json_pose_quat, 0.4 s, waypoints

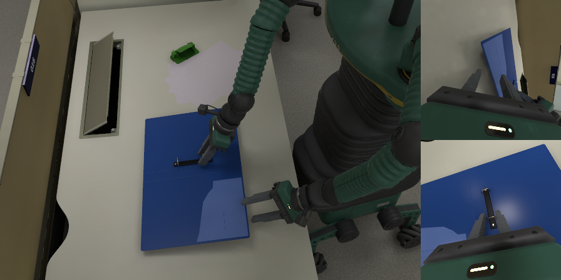R 621 48 50, 47 -3 -88, -22 -97 -9, 28. L 537 272 54, 76 -33 -55, 30 -58 76, 52. Camera 777 928 1311, -12 -59 -80, -96 26 -5
{"right": {"position": [0.621, 0.048, 0.050], "rotation": [0.016, -0.963, 0.120, -0.240], "gripper": 0.028}, "left": {"position": [0.537, 0.272, 0.054], "rotation": [0.331, 0.823, 0.315, 0.337], "gripper": 0.052}}

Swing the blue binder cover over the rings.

{"right": {"rotation": [0.021, -0.963, 0.121, -0.239], "gripper": 0.000}, "left": {"position": [0.577, 0.255, 0.046], "rotation": [0.328, 0.826, 0.310, 0.338], "gripper": 0.048}}
